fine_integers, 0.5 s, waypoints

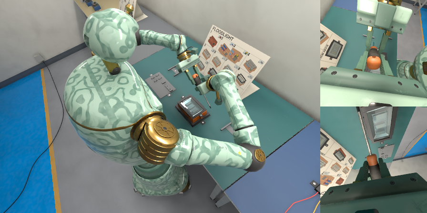R 409 -8 197, 0 66 -75, -100 0 0, 29. L 408 21 227, 1 -70 -71, -100 0 -2, 33. Base. Camera 36 -443 855, 17 57 -81, 84 -51 -18
40869,-799,19720,-18023,18093,6798,2909,40838,2129,22660,17624,-17714,7433,3250,0,0,0

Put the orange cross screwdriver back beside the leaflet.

40873,-827,19680,-17993,18055,6787,0,40896,2403,22945,17602,-17631,7385,5751,2,2,0
